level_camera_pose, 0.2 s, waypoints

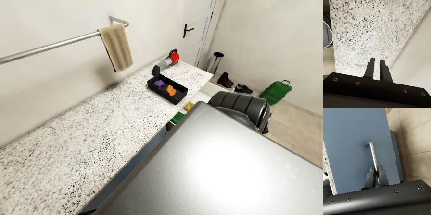R 485 780 481, -32 62 71, 49 75 -44, 10. L -500 391 -21, -23 87 44, -73 -46 51, 16. Base. Head -48 52. Camera 907, 0 79 62, 100 0 0
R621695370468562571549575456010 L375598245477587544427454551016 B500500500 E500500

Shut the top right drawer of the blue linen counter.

R615695376465562570548577457007 E501500
